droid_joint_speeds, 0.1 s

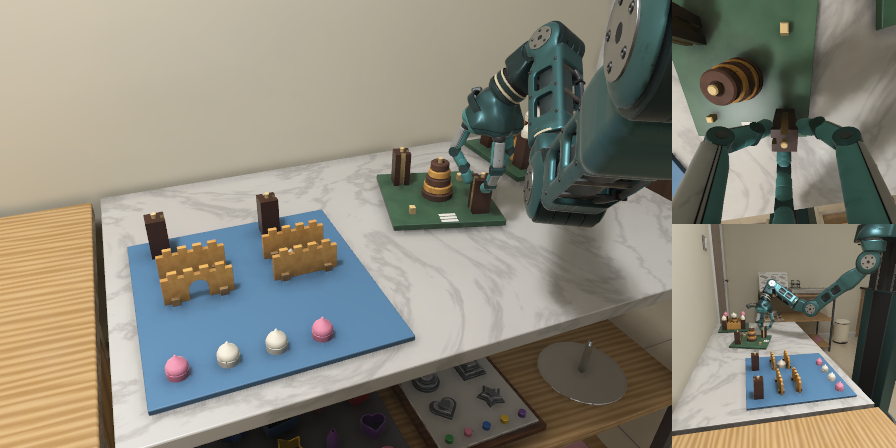R joints 47 41 80 41 -104 121, 482 -326 76, 2 1 -100, -88 -47 -2, 30, tips 0 -23 153, 21 12 153, -19 11 152. Torso joints 550. Base. Camera -66 398 514, 69 -51 -52, -60 -80 0

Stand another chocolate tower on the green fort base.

[0.00, 0.00, -0.01, 0.00, 0.00, 0.00, 0.77, 0.000, -0.040, 0.008, 0.025, 0.031, 0.007, -0.027, 0.019, 0.005, 0.000, 0.000, 0.000, 0.00]
